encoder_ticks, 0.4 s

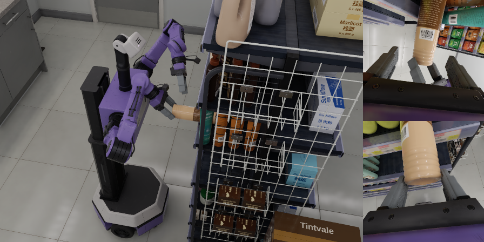R joints 146 56 100 136 66 122 40, 328 -148 1193, 71 0 -71, 0 -100 0, 66. L joints 145 34 88 106 115 66 70, 361 -70 1262, 29 -68 -67, 0 -70 72, 94. Torso joints 676. Camera 560 -1348 2368, -11 69 -71, 98 18 2
3704,2684,3187,3598,2796,3440,2502,66,3699,2433,3050,3259,3354,2795,2842,94,676

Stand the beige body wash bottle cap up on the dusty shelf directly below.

3746,2687,3245,3630,2861,3485,2524,51,3582,2295,3044,3177,3378,2732,2807,94,676
